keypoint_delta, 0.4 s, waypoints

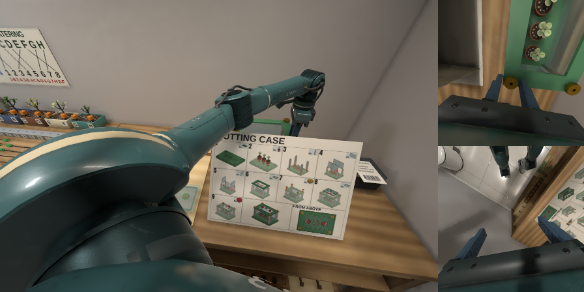R 315 160 -4, 0 100 0, -61 0 80, 110. L 290 373 538, 0 100 1, 24 -1 97, 35. Base. Head 53 38. Camera 543, 0 62 78, 100 0 0

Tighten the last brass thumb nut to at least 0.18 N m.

R500500500 L500500501477500499522499497 B500500500
